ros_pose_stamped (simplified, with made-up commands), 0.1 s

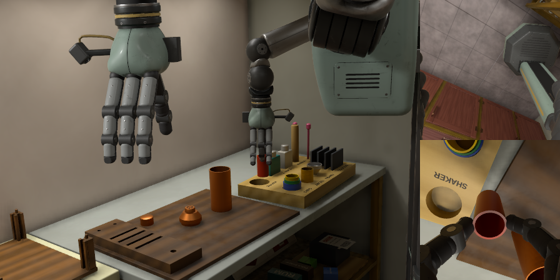R 323 -453 156, 0 3 -100, -10 99 3, 29, tips 0 -25 145, 23 87 141, 0 22 146, -23 85 143. L 335 449 432, 0 0 -100, 0 -100 0, 126, tips 0 76 145, 23 -74 147, 0 -74 147, -23 -74 147. Base. Camera 70 1122 599, 25 -94 -24, -97 -24 -5
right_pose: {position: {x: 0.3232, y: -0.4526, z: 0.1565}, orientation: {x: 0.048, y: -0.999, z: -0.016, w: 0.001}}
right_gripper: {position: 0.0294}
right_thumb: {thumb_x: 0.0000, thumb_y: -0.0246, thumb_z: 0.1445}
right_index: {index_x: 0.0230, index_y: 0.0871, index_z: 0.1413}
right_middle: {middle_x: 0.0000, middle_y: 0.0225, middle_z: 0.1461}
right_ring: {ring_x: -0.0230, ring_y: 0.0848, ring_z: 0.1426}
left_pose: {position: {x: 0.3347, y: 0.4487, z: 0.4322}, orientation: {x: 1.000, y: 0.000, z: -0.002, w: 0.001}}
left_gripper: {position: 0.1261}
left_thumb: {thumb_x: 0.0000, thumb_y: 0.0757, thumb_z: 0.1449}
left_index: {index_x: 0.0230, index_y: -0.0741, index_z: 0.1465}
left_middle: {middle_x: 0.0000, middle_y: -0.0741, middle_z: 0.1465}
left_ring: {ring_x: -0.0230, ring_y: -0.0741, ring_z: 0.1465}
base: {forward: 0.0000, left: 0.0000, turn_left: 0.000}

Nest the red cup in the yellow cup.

right_pose: {position: {x: 0.2804, y: -0.4786, z: 0.1671}, orientation: {x: 0.048, y: -0.999, z: -0.014, w: 0.001}}
right_gripper: {position: 0.0148}
right_thumb: {thumb_x: 0.0000, thumb_y: -0.0149, thumb_z: 0.1417}
right_index: {index_x: 0.0230, index_y: 0.0898, index_z: 0.1399}
right_middle: {middle_x: 0.0000, middle_y: 0.0067, middle_z: 0.1412}
right_ring: {ring_x: -0.0230, ring_y: 0.0897, ring_z: 0.1394}
left_pose: {position: {x: 0.3338, y: 0.4488, z: 0.4325}, orientation: {x: 1.000, y: 0.000, z: -0.001, w: 0.001}}
